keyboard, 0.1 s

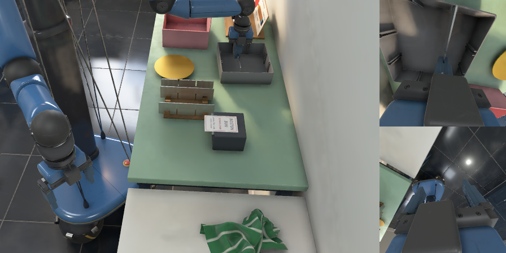R -255 772 498, 0 100 0, -70 0 -72, 94. L 246 906 1281, 0 100 0, -100 0 -4, 2. Base. Camera 980, 4 73 68, 100 -5 0

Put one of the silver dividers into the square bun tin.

L> f6 x2
